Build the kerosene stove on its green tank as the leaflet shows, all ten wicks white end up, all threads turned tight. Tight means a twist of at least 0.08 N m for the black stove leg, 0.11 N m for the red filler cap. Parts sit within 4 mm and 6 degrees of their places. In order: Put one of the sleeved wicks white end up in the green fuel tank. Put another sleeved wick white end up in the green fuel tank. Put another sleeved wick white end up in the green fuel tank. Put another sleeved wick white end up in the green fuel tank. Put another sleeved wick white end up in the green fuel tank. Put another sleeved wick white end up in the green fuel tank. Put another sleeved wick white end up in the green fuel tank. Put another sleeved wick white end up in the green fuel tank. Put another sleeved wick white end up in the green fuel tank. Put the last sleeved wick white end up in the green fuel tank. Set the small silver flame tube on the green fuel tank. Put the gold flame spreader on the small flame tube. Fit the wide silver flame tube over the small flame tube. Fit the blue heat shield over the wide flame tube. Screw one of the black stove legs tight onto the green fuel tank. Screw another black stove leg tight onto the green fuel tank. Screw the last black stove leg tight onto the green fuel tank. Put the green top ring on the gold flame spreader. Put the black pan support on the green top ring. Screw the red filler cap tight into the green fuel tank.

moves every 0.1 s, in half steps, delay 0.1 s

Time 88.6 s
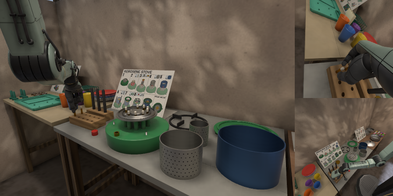C514 R398563473500600500478500598011t520535648i521577650m508552590r487549579e430496361

Rt500503500i500496500
Rt500503500i500496500
Rt500503500i500496500
Rt499503500i500496500
Rt499503500i500496500
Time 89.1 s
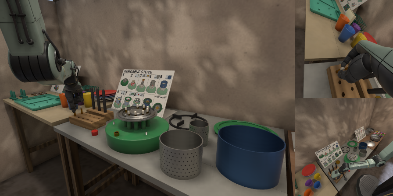C514 R398563472500600500478500598003t520540648i521571650m508552590r487549579e431496361

Rt500504500i501496500
R502498499t500504500i500496500
R500484500t501500500i500499500
R500466500t501503499i501496498m500500499r500500499
R502444499t501507498i502492497m500499496r500500496
